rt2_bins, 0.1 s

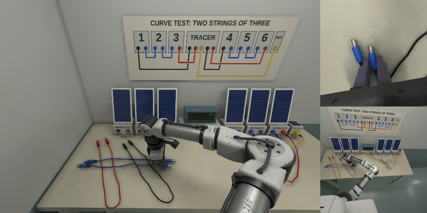R 686 -16 14, -3 -25 -97, -99 11 0, 14. Base. Head 0 30. Camera 260 0 563, 87 0 -50, 0 -100 0

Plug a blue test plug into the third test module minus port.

0 127 126 139 128 128 133 255 128 128 128 128 128
